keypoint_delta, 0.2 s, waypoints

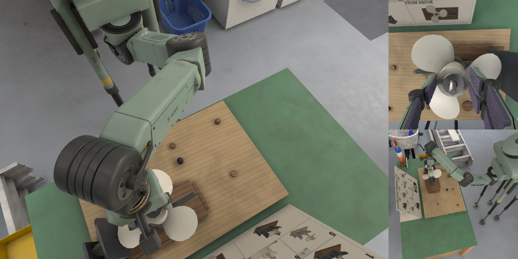R -95 488 40, 5 99 -9, -89 1 -45, 52. Base. Camera 736, -2 91 42, 100 2 0

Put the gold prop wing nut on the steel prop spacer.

R496483506501500498500500500 B500500500
